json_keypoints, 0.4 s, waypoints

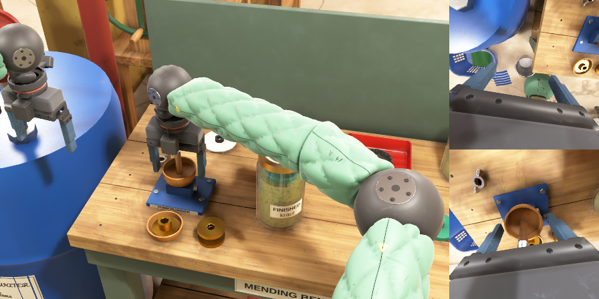R 822 198 898, 0 1 -100, 11 -99 -1, 91. L 714 436 999, 0 0 -100, 0 -100 0, 110. Camera 34 -240 1687, 71 30 -64, 36 -93 -3
{"right": {"points": [821.6, 197.0, 1017.9, 815.8, 252.9, 898.2, 828.1, 142.6, 897.6]}, "left": {"points": [713.9, 435.9, 1119.3, 713.7, 370.7, 999.4, 713.7, 500.7, 999.2]}}

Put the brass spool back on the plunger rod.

{"right": {"points": [822.9, 197.5, 1031.9, 816.2, 256.1, 911.9, 829.3, 139.0, 911.9]}, "left": {"points": [714.1, 435.5, 1119.3, 713.9, 370.5, 999.3, 713.9, 500.5, 999.2]}}
